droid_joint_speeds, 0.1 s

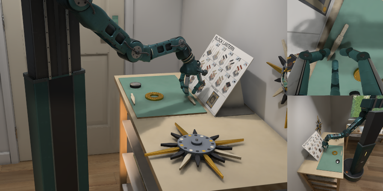R joints -91 40 53 -22 -60 -145, 109 572 47, 0 0 -100, -49 -87 0, 29, tips 0 -23 152, 19 11 152, -20 11 152. Torso joints 758. Base. Camera 1332 -668 742, -72 57 -39, 61 79 2

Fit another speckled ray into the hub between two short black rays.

[-0.01, -0.02, -0.20, -0.09, 0.21, 0.17, 0.80, 0.000, 0.000, 0.000, 0.000, 0.000, 0.000, 0.000, 0.000, 0.000, 0.000, 0.000, 0.000, 0.00]
